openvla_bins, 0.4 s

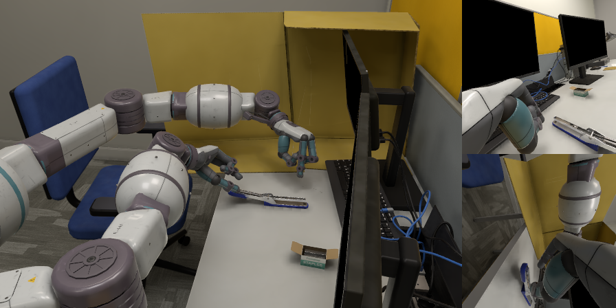R 12 76 1156, 77 58 26, 14 -56 82, 21, tips 22 29 153, 22 86 155, 9 54 93. L 202 52 1202, 9 99 -10, -73 13 67, 0, tips 30 -55 100, 26 -60 154, 9 -54 93. Camera 671, 1 -89 -46

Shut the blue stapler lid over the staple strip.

127 132 134 128 128 128 46 127 125 129 127 132 129 128 129 130 126 128 135 94 85 135 0 128 128 128 128 128 128 128 128 128
